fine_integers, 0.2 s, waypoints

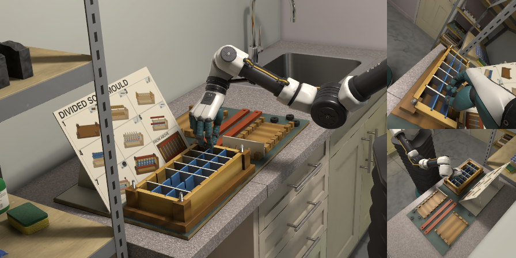R 551 -287 117, 1 4 -100, 40 92 5, 13, tips 15 33 124, 24 60 125, 6 61 125, -10 40 66, -21 39 59. Base. Camera 328 1241 815, 16 -91 -39, -99 -15 -6
55100,-28674,11687,6415,30687,703,1291,1499,3286,12444,2384,6043,12516,576,6110,12474,-979,4026,6603,-2124,3908,5942,0,0,0

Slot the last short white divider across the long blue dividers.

52537,-33622,11268,6421,30818,843,1325,1409,3323,12465,2389,6112,12530,574,6168,12488,-985,4023,6579,-2120,3862,5984,-14,-9,-3
